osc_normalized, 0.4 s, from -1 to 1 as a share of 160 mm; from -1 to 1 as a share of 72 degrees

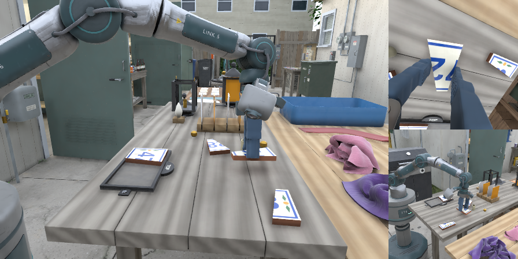R 704 217 59, 1 -16 -99, -1 -99 16, 46. Base. Camera 586 -411 310, -5 96 -29, 100 5 0

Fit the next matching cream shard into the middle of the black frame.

[-0.271, 0.019, 0.187, 0.188, -0.186, -0.389, 0.18, 0.000, 0.000, 0.000]
